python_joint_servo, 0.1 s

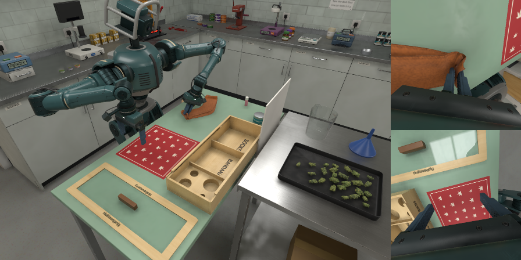R joints 135 82 -121 123 -78 98 -50, 337 -355 173, 0 0 -100, -100 -1 0, 110. L joints 101 50 -123 133 -81 50 40, 263 110 21, -24 -35 -91, -48 -77 42, 8. Torso joints 404. Base. Camera 982 -828 763, -46 66 -59, 82 57 0
right.servo_j([2.359, 1.431, -2.117, 2.153, -1.354, 1.711, -0.873])
right.gripper.move(0.110)
left.servo_j([1.755, 0.868, -2.138, 2.320, -1.417, 0.870, 0.703])
left.gripper.move(0.008)
torso.move(0.404)
base.move(0.000, 0.000, 0.000)

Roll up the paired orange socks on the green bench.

right.servo_j([2.360, 1.431, -2.117, 2.154, -1.354, 1.713, -0.871])
left.servo_j([1.744, 0.943, -2.108, 2.296, -1.297, 0.887, 0.557])
left.gripper.move(0.000)
